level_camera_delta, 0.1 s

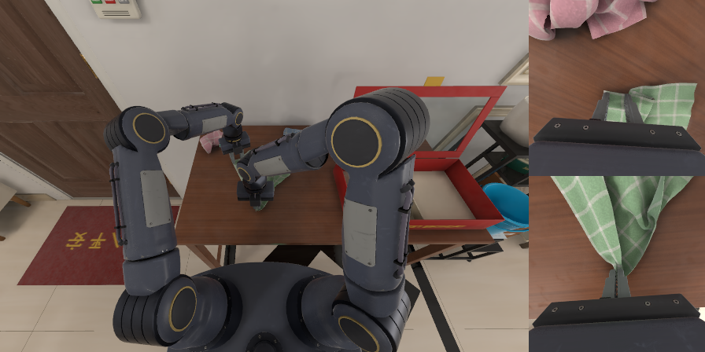R -27 623 320, 0 100 0, 100 0 0, 2. L -113 637 543, 0 100 0, 92 0 40, 27. Base. Head 0 54. Camera 650, 0 81 58, 100 0 0

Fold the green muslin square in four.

R500500500500500500499 L500504500500500500501 B500500500 E500500
